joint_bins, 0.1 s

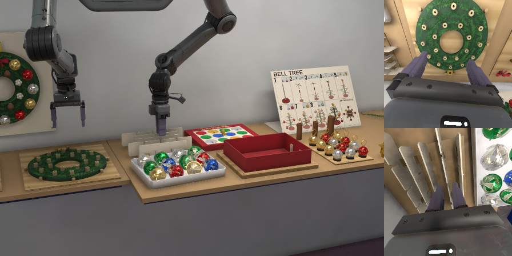R joints 45 30 -116 96 -41 -43 47, 204 -137 97, 0 0 -100, -99 -17 0, 24. L joints -52 4 -10 123 17 -70 -7, 119 220 179, 0 0 -100, 0 100 0, 94. Torso joints 705. Base. Camera -1883 118 818, 93 -17 -32, -18 -98 0

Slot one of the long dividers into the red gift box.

125 124 127 118 134 132 123 64 128 128 128 128 128 128 128 255 128 128 128 128
